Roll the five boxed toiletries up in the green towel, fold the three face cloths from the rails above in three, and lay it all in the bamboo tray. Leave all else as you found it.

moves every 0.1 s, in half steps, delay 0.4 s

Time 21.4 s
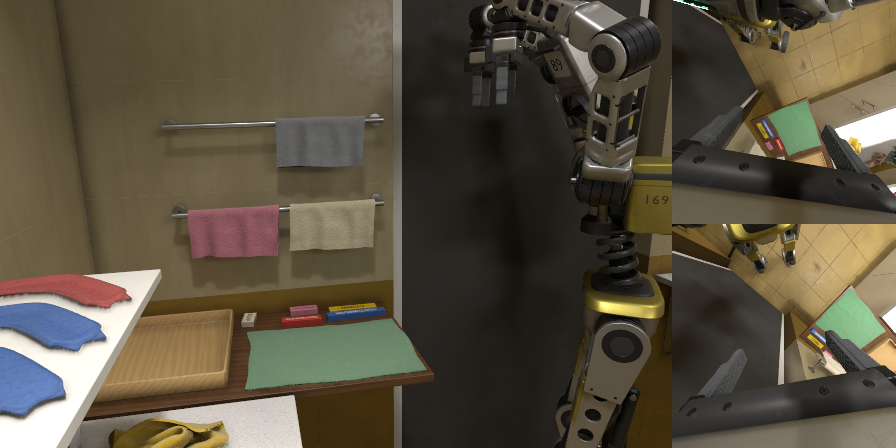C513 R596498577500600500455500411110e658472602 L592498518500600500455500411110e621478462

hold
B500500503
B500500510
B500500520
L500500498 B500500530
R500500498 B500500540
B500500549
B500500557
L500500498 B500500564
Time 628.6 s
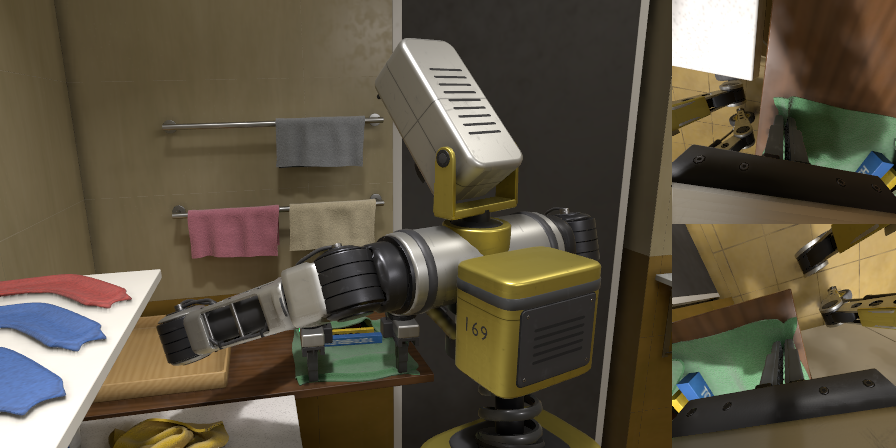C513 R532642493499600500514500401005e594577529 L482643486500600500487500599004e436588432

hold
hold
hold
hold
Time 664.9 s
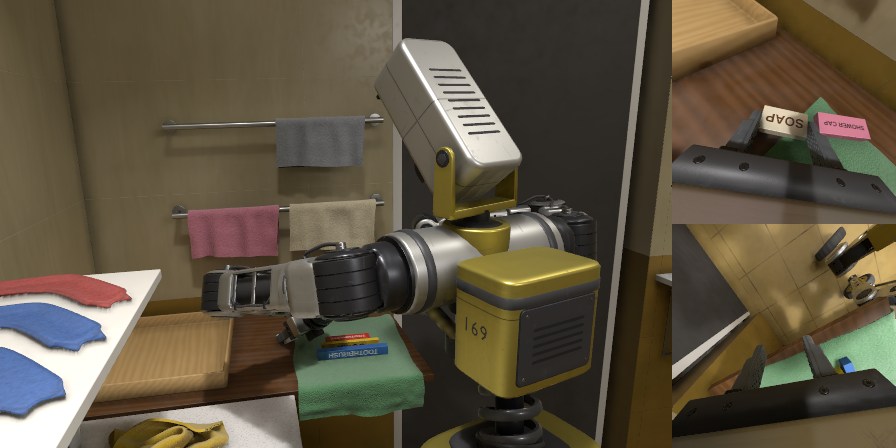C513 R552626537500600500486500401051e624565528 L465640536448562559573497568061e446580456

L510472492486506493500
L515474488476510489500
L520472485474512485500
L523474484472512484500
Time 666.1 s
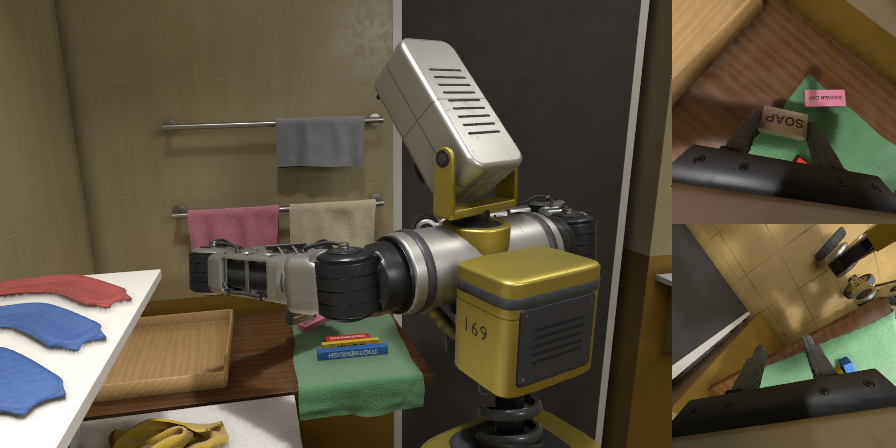C513 R552626537500600500486500401051e624565528 L474626529472589537584504555061e443566456

L516496487472512484500e512494515
L516498487473512482500e512492515
L516498487475512483500e513498516
L516498487474512485500
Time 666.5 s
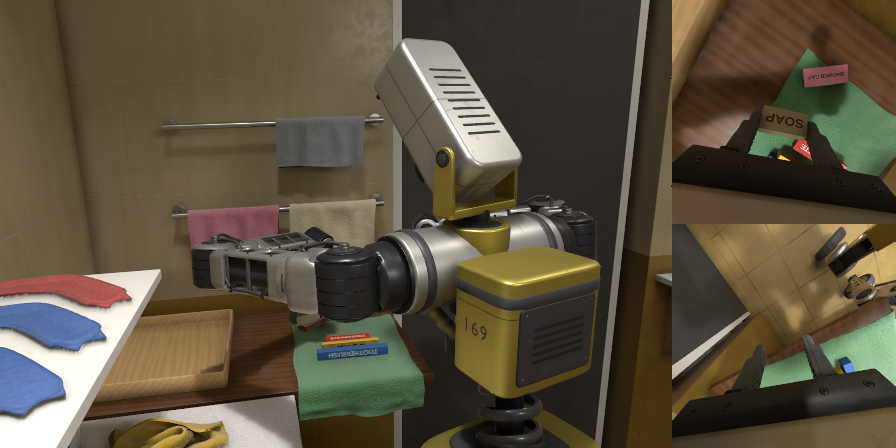C513 R552626537500600500486500401051e624565528 L477625527485597520589504546061e444565457

L518500488472514488500
L518500488471514490500
L518502488470512491500
L519504489471512493500
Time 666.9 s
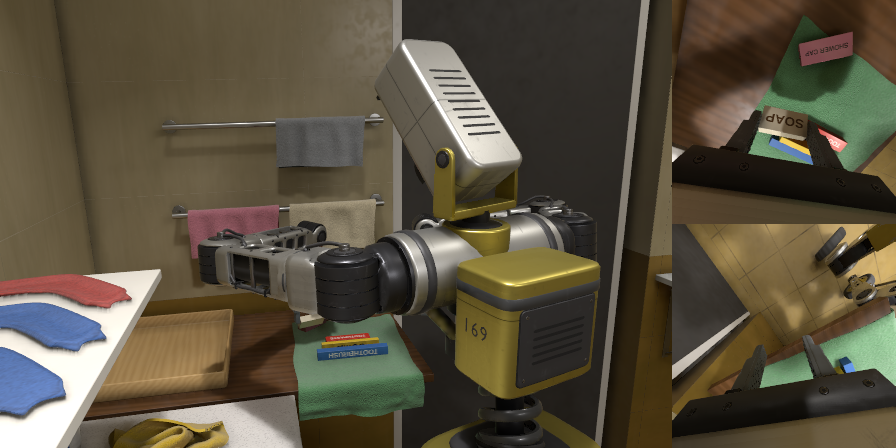C513 R552626537500600500486500401051e624565528 L480624524497600504592501539061e446564460

L522506489471512493500
L519506489470512494500
L517506490470514494500
L517506490471514493500
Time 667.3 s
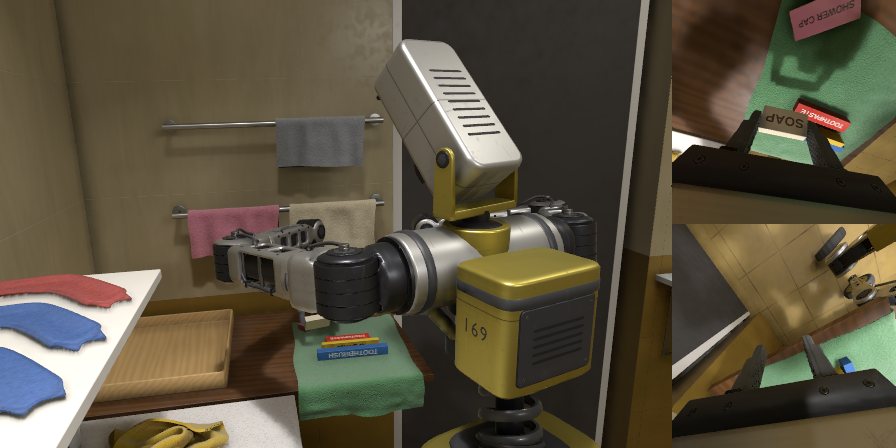C513 R552626537500600500486500401051e624565528 L485625521505598479596501528061e454566468

L513508492477510494500
L509510494482508498500
L505512496489504498500
L504514498
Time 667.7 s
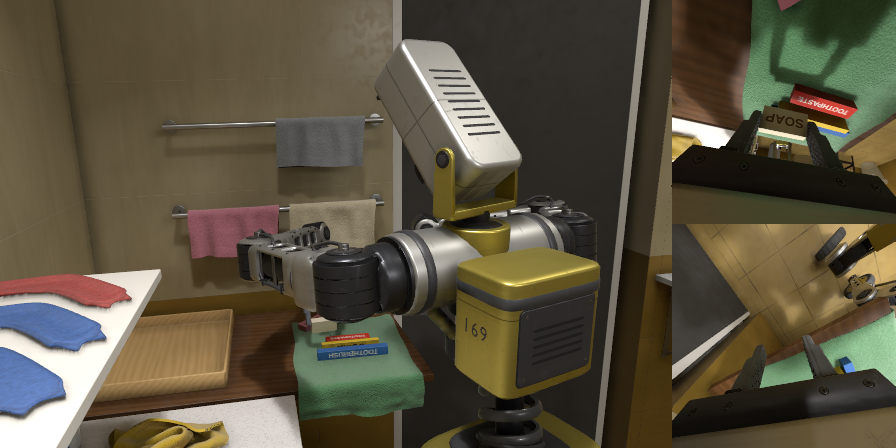C513 R552626537500600500486500401051e624565528 L488626519507592460598501520061e462568473

L501512498500500500500
L501508498
hold
hold
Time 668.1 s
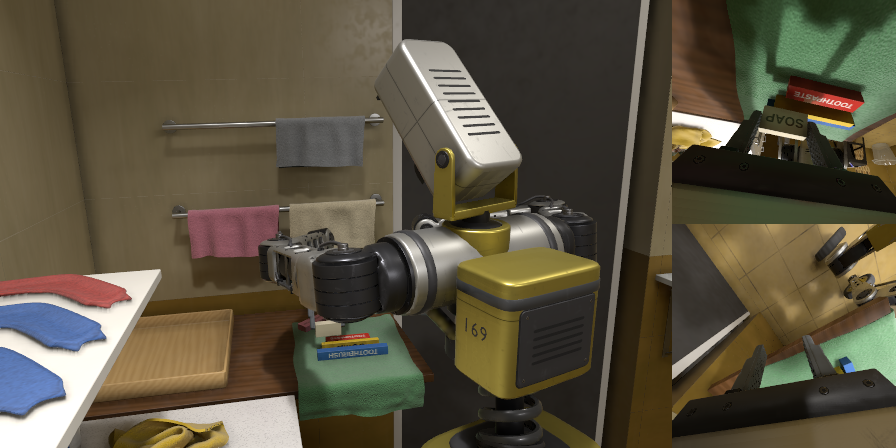C513 R552626537500600500486500401051e624565528 L490628518507585448599500514061e470571477

hold
L500502500
L501504498
L499508497
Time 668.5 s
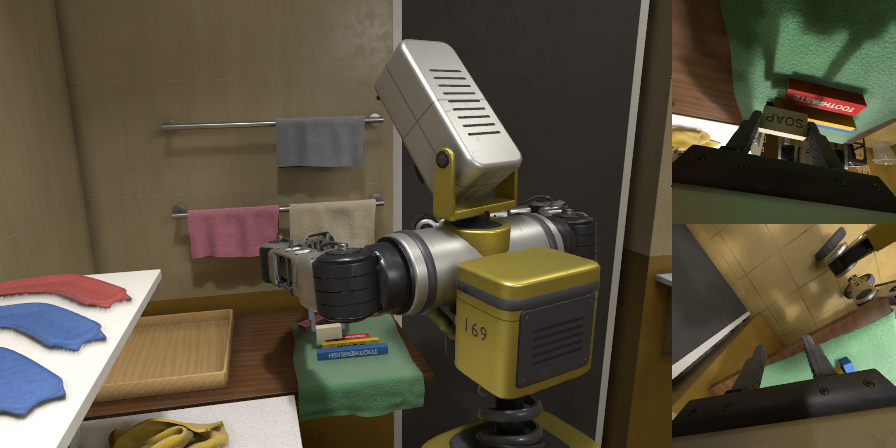C513 R552626537500600500486500401051e624565528 L491630517507585448599500513061e470572477

L498508499
L500508500
L502508501
L500506500
L500504500
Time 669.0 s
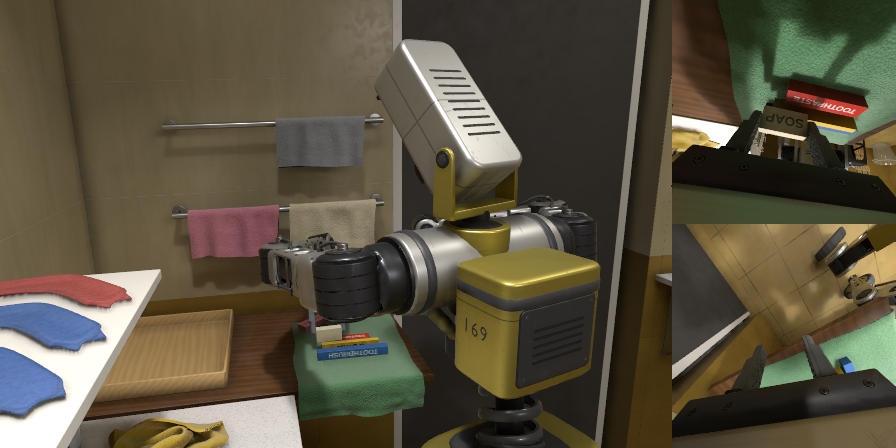C513 R552626537500600500486500401051e624565528 L491631517507585448599500514061e470572477

hold
hold
L500500500
hold
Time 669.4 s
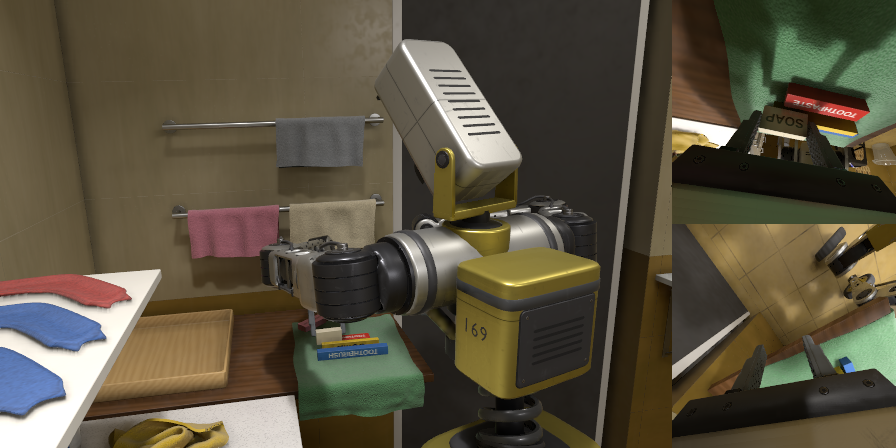C513 R552626537500600500486500401051e624565528 L491632517507585448599500514061e470573477

hold
L500502500
L499504502
L499506502
L500508500
L500510500
L500508500
L500506500
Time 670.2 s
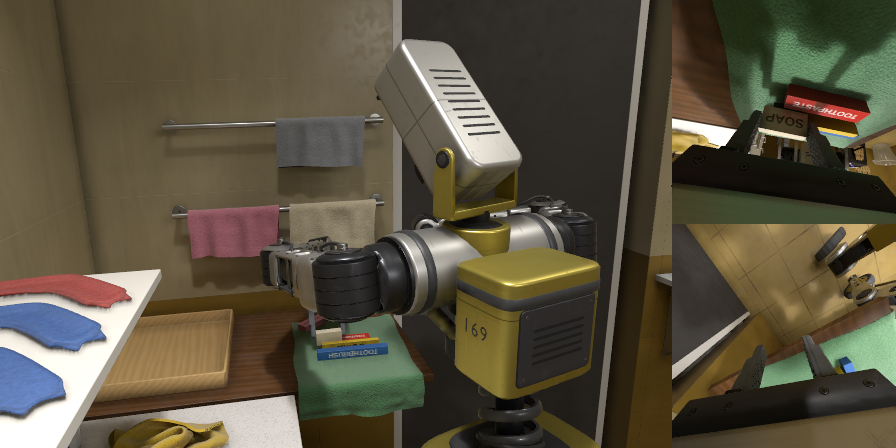C513 R552626537500600500486500401051e624565528 L491633517507585448599500514061e471573477

hold
hold
hold
hold
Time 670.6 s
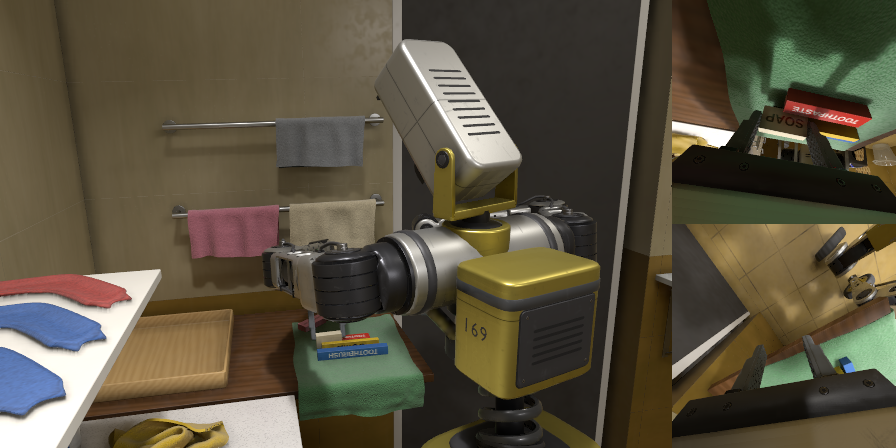C513 R552626537500600500486500401051e624565528 L491635517507585448599500514061e472574477

L499500502500500500510
L499500502500500500507
hold
hold
hold
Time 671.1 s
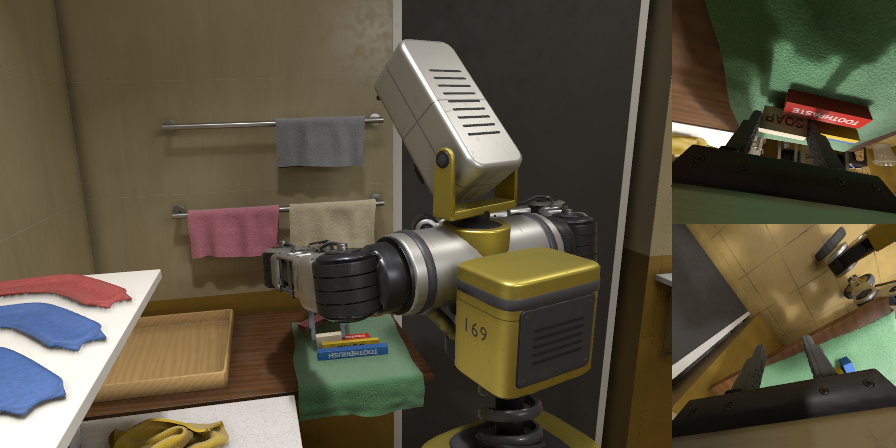C513 R552626537500600500486500401051e624565528 L491635517507585448599500514071e472574477

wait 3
L500480500
L500464500502500501503e487476498
L501464503509496504500e472472491
L498476506516492508505e466476486
L497480512521490512500
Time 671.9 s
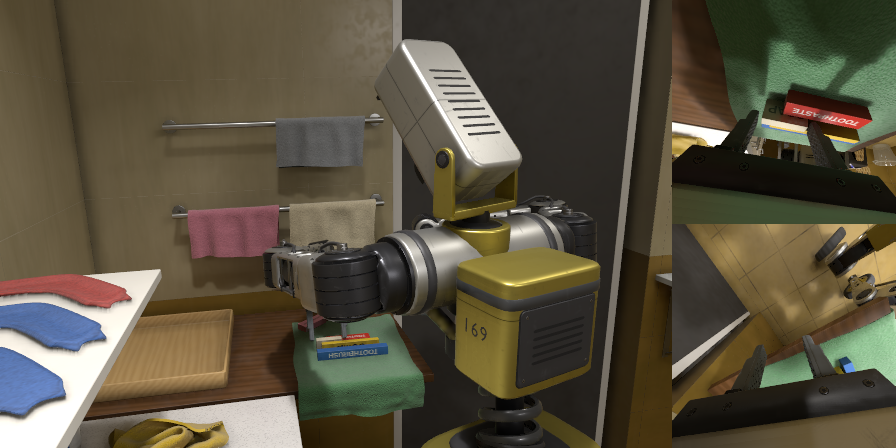C513 R552626537500600500486500401051e624565528 L491635518507585448599500513068e471574477

L494482515524488514508
L494484520529488515500
L492486523529488515500
L491488528527488514500
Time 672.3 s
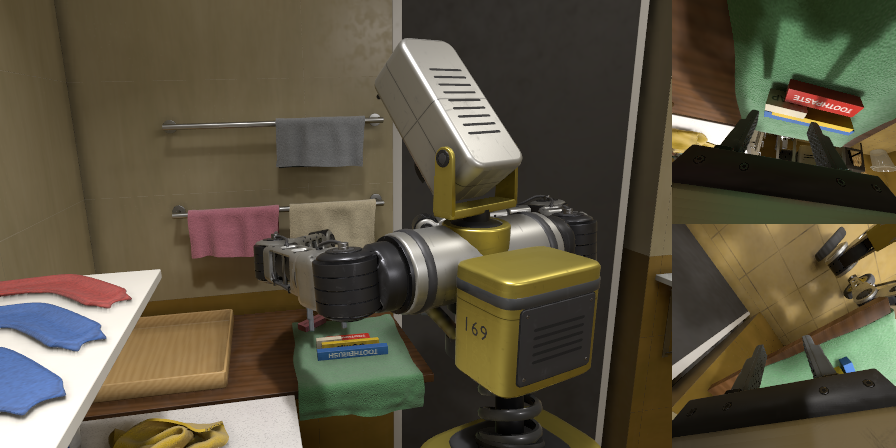C513 R552626537500600500486500401051e624565528 L490628519505589455598503517068e465568475

L490492529527488514504
L491492530528488516500
L490494529528488516500
L490496532529488515500
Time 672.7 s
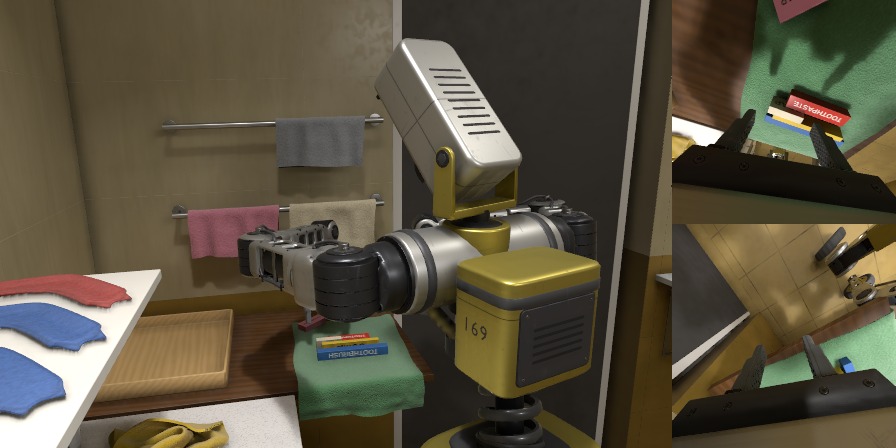C513 R552626537500600500486499401051e624565528 L489625522499596472596508526076e460565472

L489496531527488514504
L490496529526488515500e497486498
L490498529528488516500
L493500529529490515500
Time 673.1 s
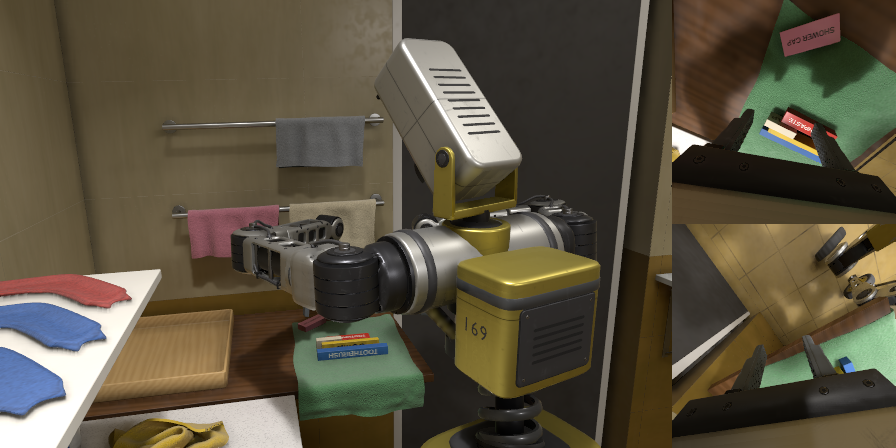C513 R552626537500600500486499401051e624565528 L487623529490599492592513537080e458563471

L491502528529490515503
L489506527529488515500
L491508528529488515500
L493510529526488515500
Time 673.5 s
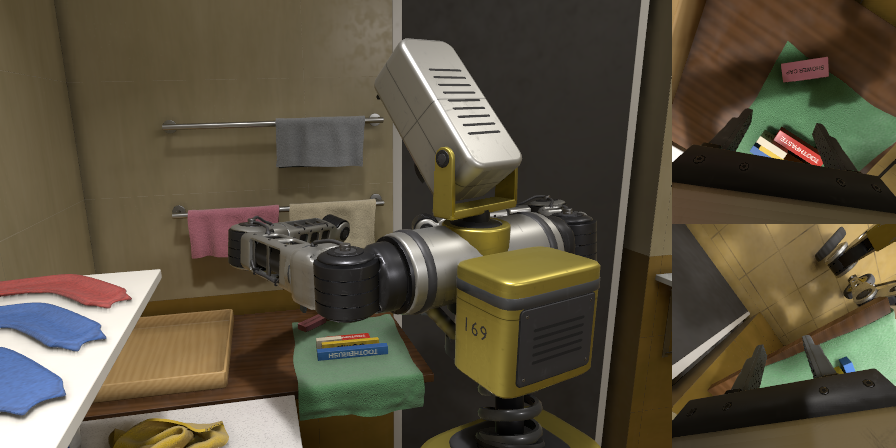C513 R552626537500600500486500401051e624565528 L485622535479597511587514548084e457561470

L490514529526488515503
L490516529529488515500
L488518528529488515500
L490520529528488516500
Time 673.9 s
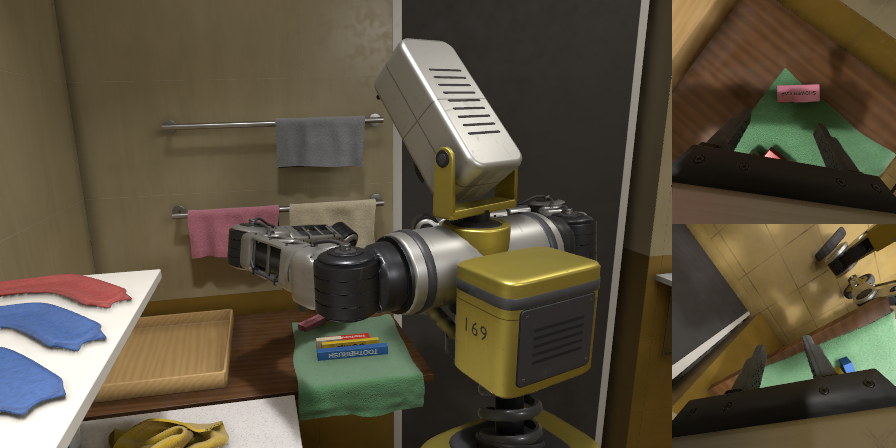C513 R552626537500600500486500401051e624565528 L483623541467590528581512557087e457561470

L493522529528488516503
L493520524524490514500
L493518522521492512500
L493514517516494508500
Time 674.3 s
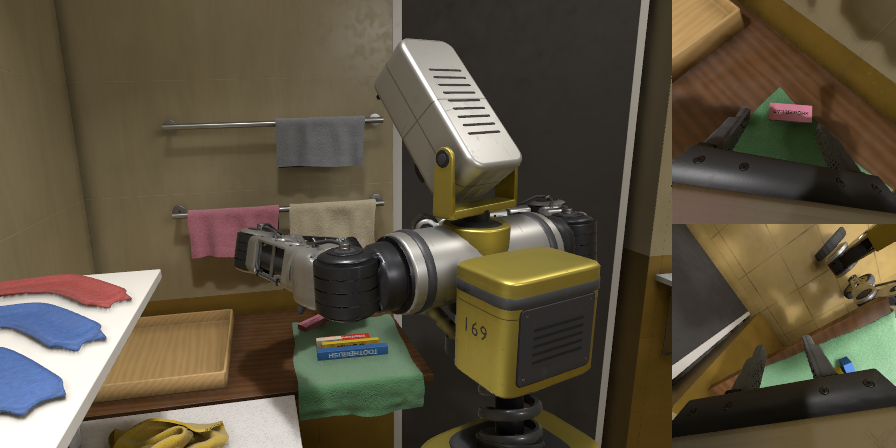C513 R552626537500600500486500401051e624565528 L480627548453577543573507568090e462566473

L497510512513496506500
L498504506
hold
hold
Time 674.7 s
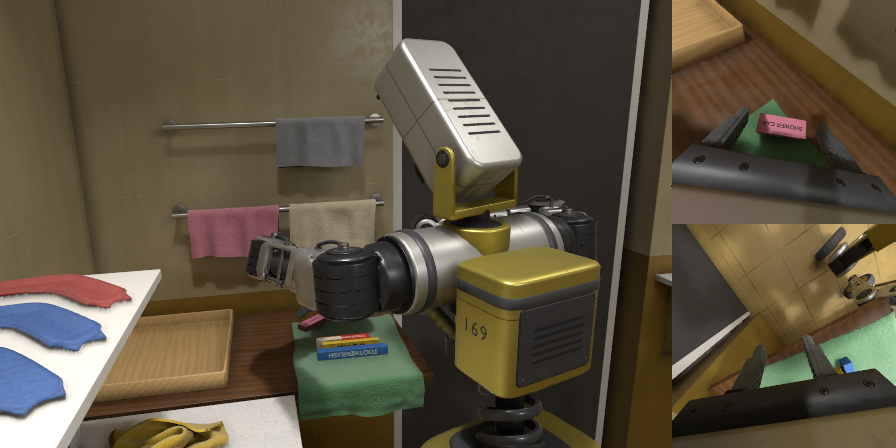C513 R552626537500600500486500401051e624565528 L479631554442563552568502573093e466571475

hold
L501506498
L502512497500498500500
L502518494e504506501
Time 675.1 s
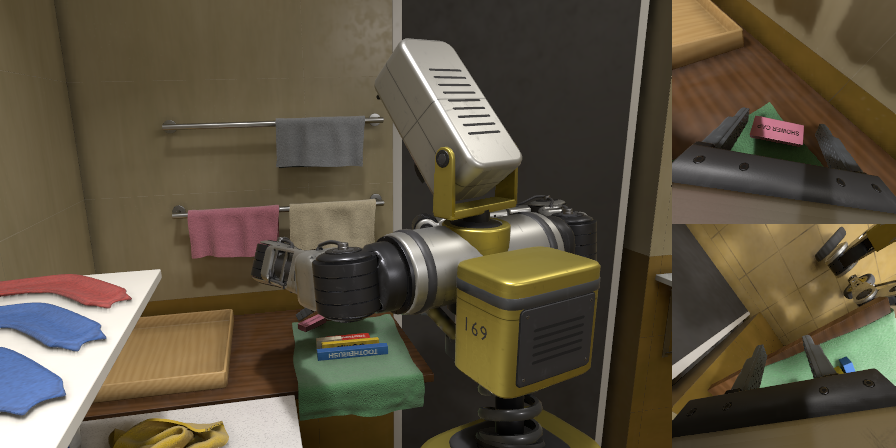C513 R552626537500600500486500401051e624565528 L479632555441560553567500574093e467572475

L502522494500500500497e503506499
L502522497e504508501
L503522499
L502516501
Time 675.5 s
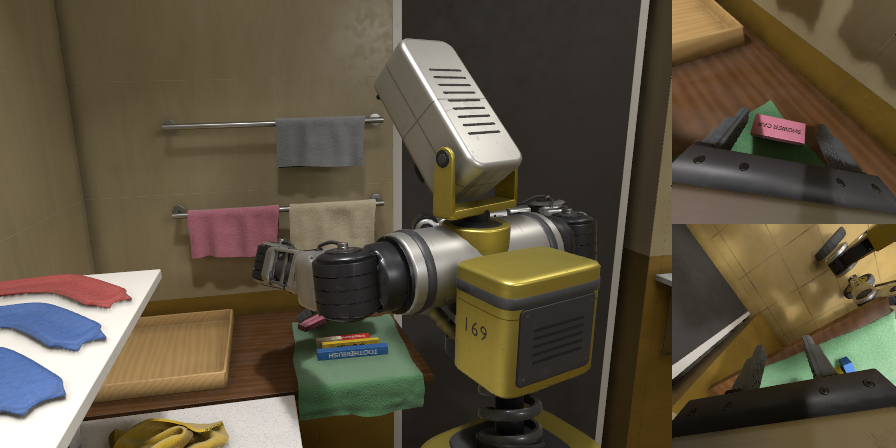C513 R552626537500600500486500401051e624565528 L479634554440560553566500575093e468572475

L500512500
hold
hold
L499500502
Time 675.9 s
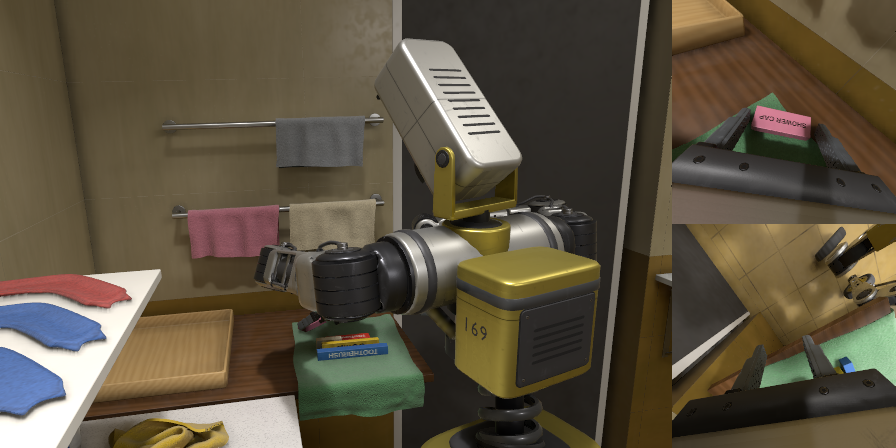C513 R552626537500600500486499401051e624565528 L479639554440560553567500575090e469575476

hold
L500500500500500500495
hold
L500500500500500500495
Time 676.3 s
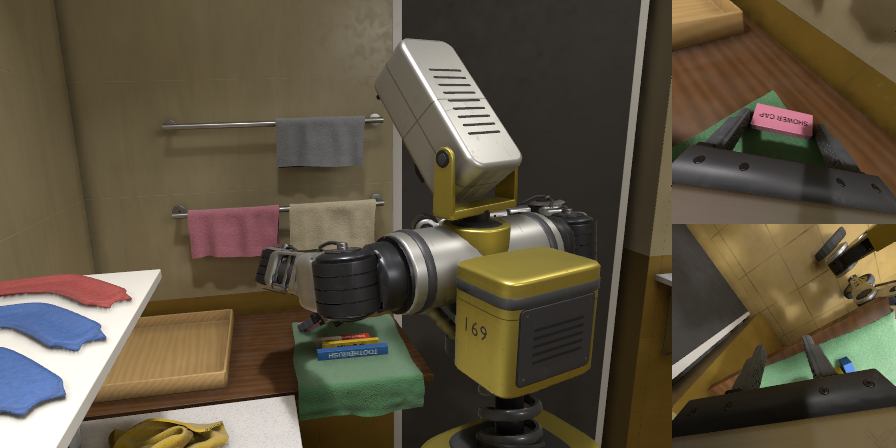C513 R552626537500600500486500401051e624565528 L479640554440560553567500575090e469575476

hold
L500500500500500500495
hold
hold
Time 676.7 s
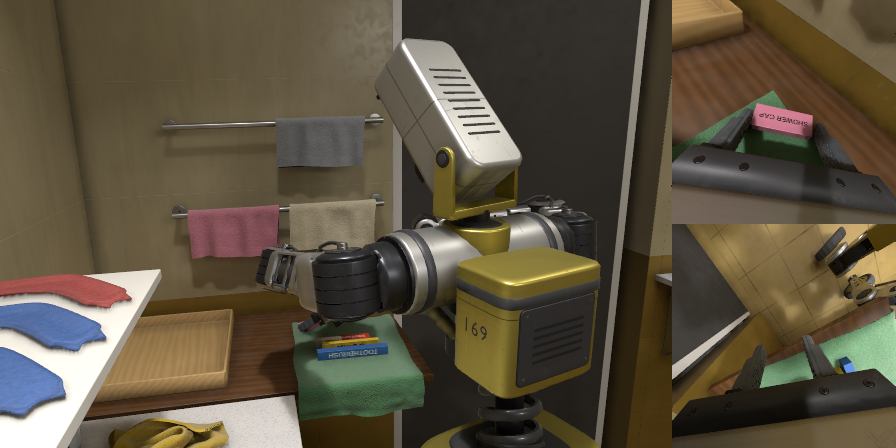C513 R552626537500600500486500401051e624565528 L479640554440560553567500575080e469575476

L500500500500500500495
hold
L500500500500500500504
hold
L500498500
L501484498
L502470497
L505464496497502498500
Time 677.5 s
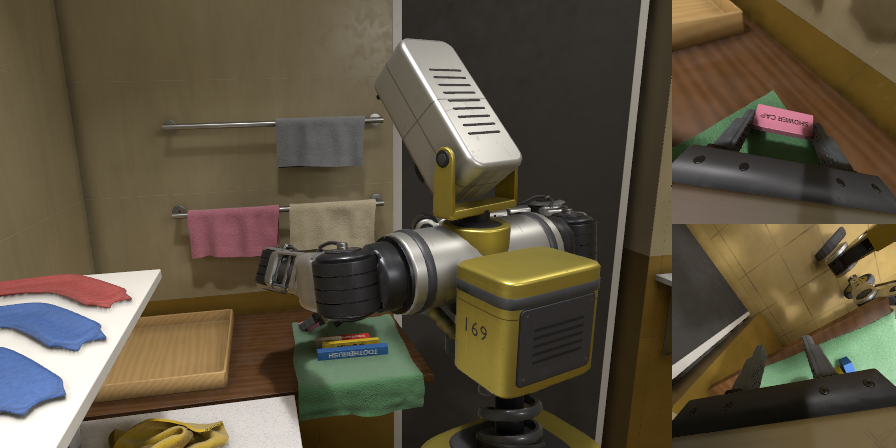C513 R552626537500600500486500401051e624565528 L479640554440560553567500575078e469575476

L509466494491504496500
L514470490484506492500
L519476486479508488500
L521482483476510486500
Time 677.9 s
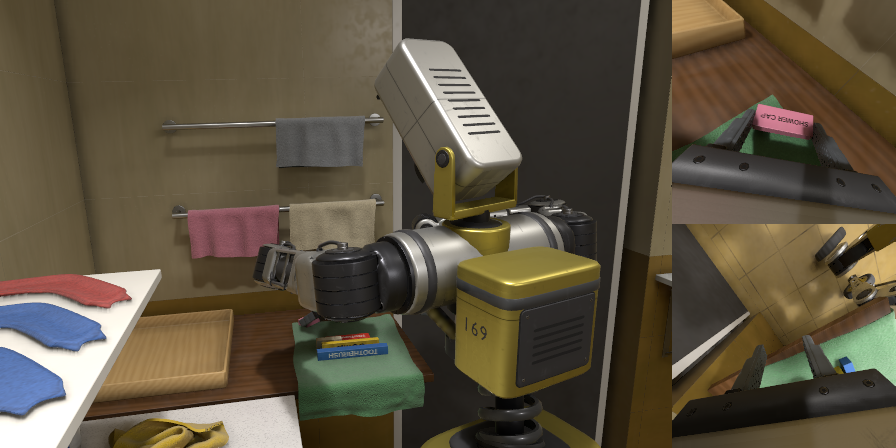C513 R552626537500600500486500401051e624565528 L479636553441560553567500575078e468574475

L522484481473510486500
L525484481473510486500
L528486480476512486500
L527488477476512486500
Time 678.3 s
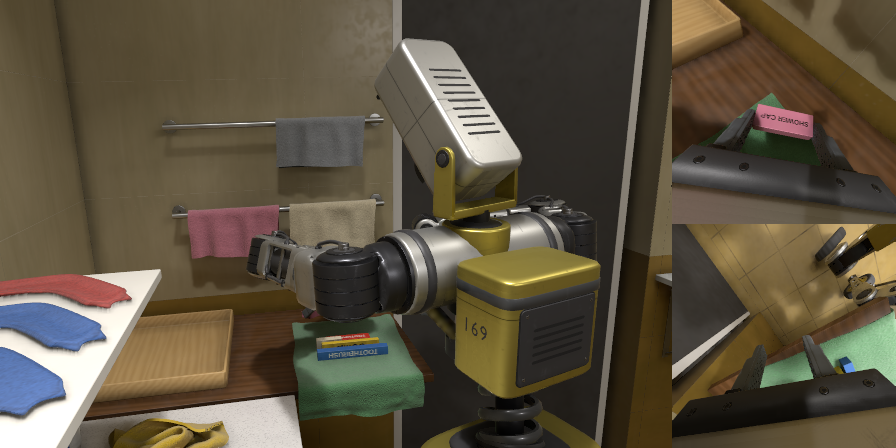C513 R552626537500600500486499401051e624565528 L483630551448571548571504571078e465568475

L527490475475510488500
L528492476473510486500
L530494477474510485500
L528494476476510486500
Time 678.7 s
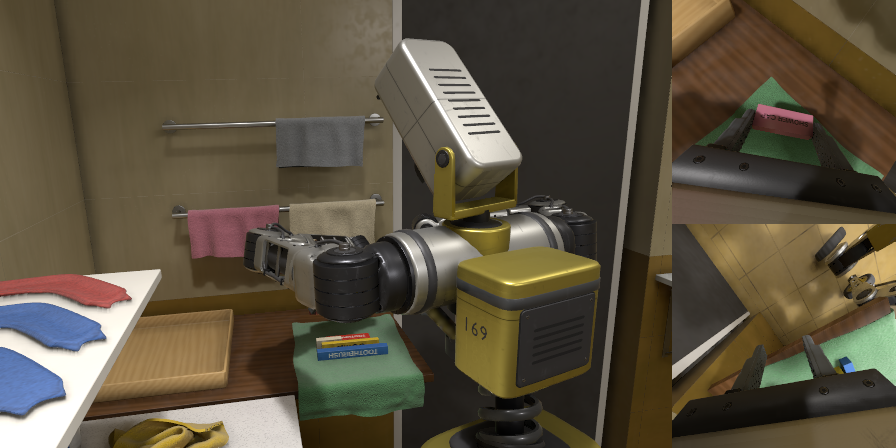C513 R552626537500600500486499401051e624565528 L488627547459583537577510563078e464565474

L527494475476510486500e507494504
L527496475475510488500e508494503
Re500504500 L526498476475512488500e509498504
L523502477476512486500
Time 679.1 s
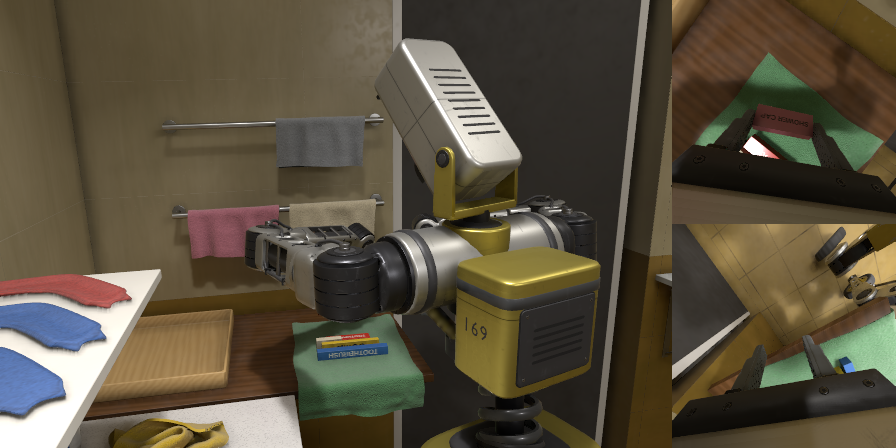C513 R552626537500600500486500401051e624565528 L495625541472594521583513554078e464563475

L522502481474510485500
L522500481473510486500
L522502481475510488500
L522502481476510486500
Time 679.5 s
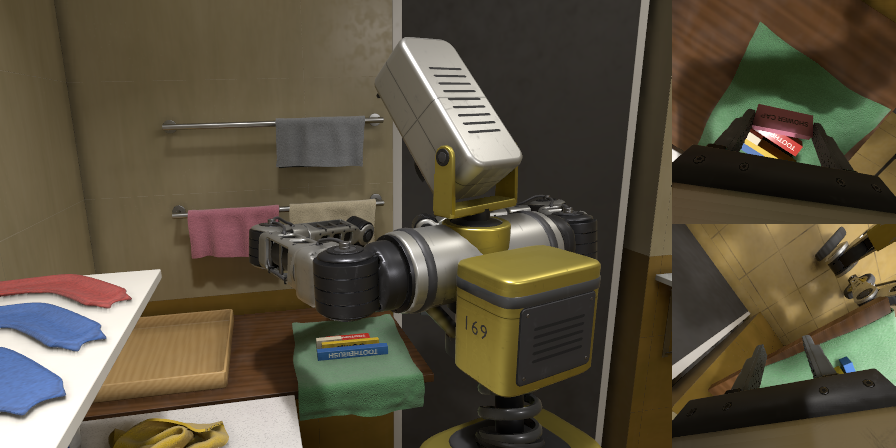C513 R552626537500600499486499401051e624565528 L500624535482598505589514544078e466563476

L521502483476510486500
L521502483475510488500
L521502483475510488500
L520502482476512486500
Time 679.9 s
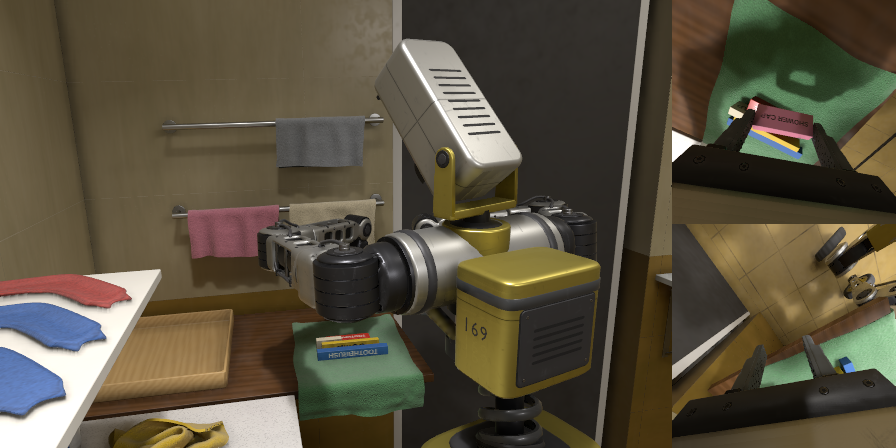C513 R552626537500600500486500401051e624565528 L505624531492599487593512534078e471565478

L518504481476512486500
L516504480475510488500
L513506480475510488500
L511506481479510488500
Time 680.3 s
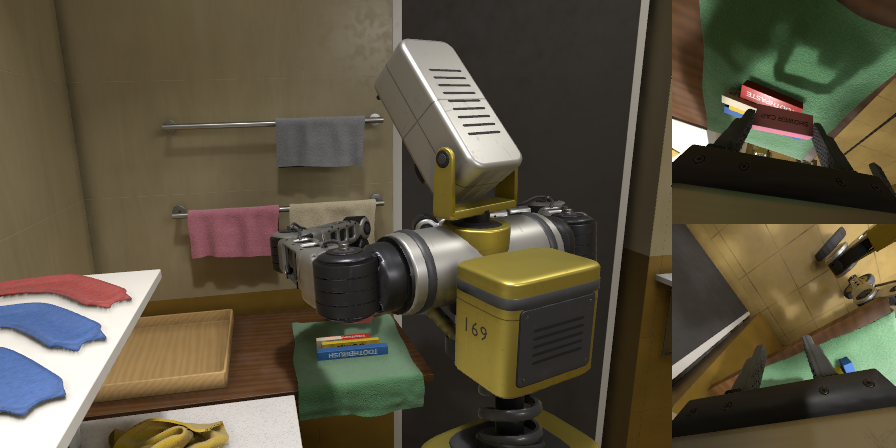C513 R552626537500600500486500401051e624565528 L510625528500595469597508525078e477568480

L506506480482508490500
L503512485489504495500
L502518489
L502514494
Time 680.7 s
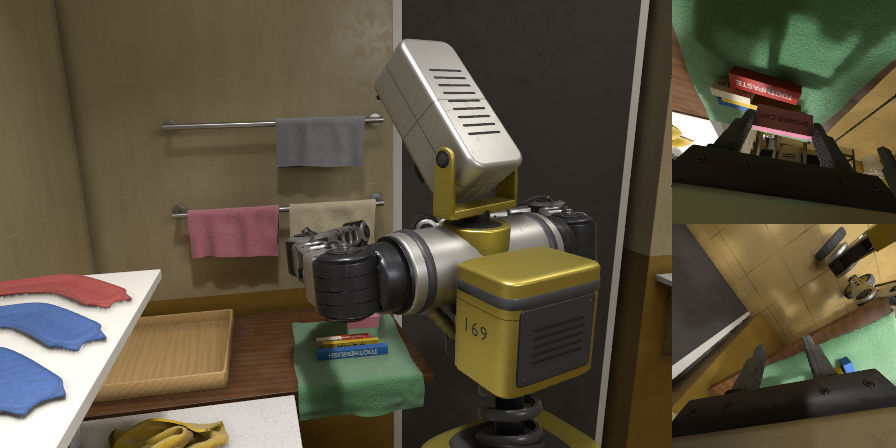C513 R552626537500600500486500401051e624565528 L512626524505589454598503517078e483570482

L499506497500500500500
hold
hold
L499502502
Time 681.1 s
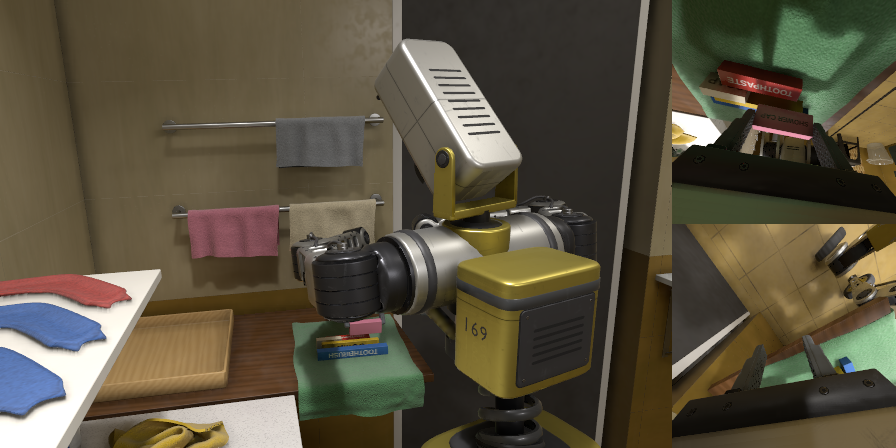C513 R552626537500600500486500401051e624565528 L513629521507585448599501514078e486572482

L499506502
L502510501497500501500
L502512501
L500514500498500499500
L499514502
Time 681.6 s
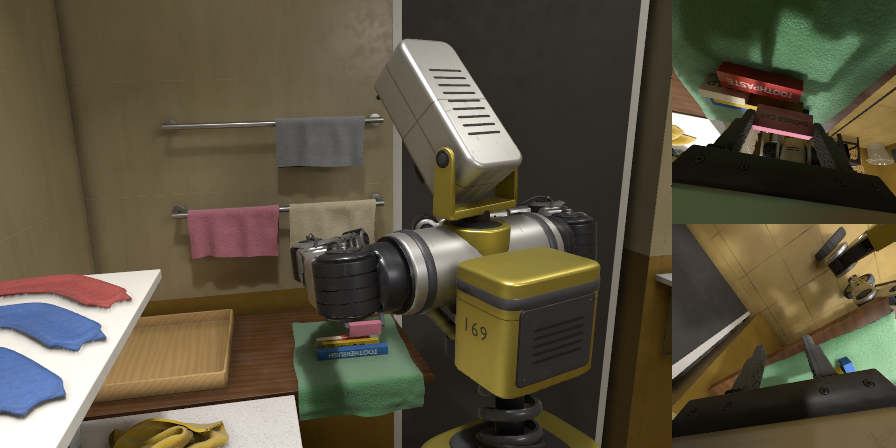C513 R552626537500600500486500401051e624565528 L513629521507585448599501514078e486573482

L499514502
L502512501
L500510500
L499512502
